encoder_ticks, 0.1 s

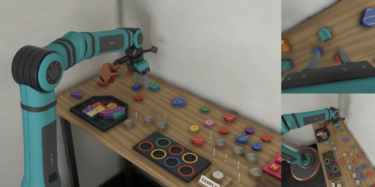R joints -14 5 104 -7 60 -147, 720 143 56, 21 -6 -98, -27 -96 0, 57. Camera -423 -929 992, 61 58 -54, 67 -74 -3
1885,2102,3230,1967,2734,371,57

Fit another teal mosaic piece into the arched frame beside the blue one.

1907,2149,3174,1962,2728,355,57
